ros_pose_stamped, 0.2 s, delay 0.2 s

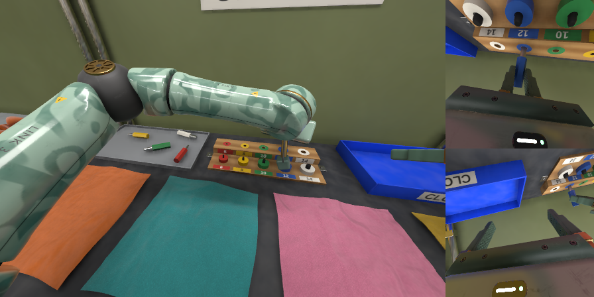R 645 -274 130, 74 34 -58, -37 93 8, 110. L 714 -19 87, 77 -15 -62, 18 98 -1, 20. Base. Head 20 36. Camera 287 30 316, 76 28 -58, 34 -94 0
right_pose: {position: {x: 0.6453, y: -0.2744, z: 0.1303}, orientation: {x: -0.148, y: 0.876, z: 0.121, w: 0.443}}
right_gripper: {position: 0.1100}
left_pose: {position: {x: 0.7143, y: -0.0190, z: 0.0869}, orientation: {x: 0.080, y: 0.895, z: -0.044, w: 0.436}}
left_gripper: {position: 0.0198}
base: {forward: 0.0000, left: 0.0000, turn_left: 0.000}
head: {pan: 0.351, tilt: 0.622}

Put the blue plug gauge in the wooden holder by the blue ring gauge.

right_pose: {position: {x: 0.6451, y: -0.2742, z: 0.1305}, orientation: {x: -0.148, y: 0.876, z: 0.121, w: 0.443}}
left_pose: {position: {x: 0.7136, y: -0.0193, z: 0.0807}, orientation: {x: 0.080, y: 0.895, z: -0.044, w: 0.437}}
left_gripper: {position: 0.0001}
base: {forward: 0.0001, left: -0.0001, turn_left: 0.000}
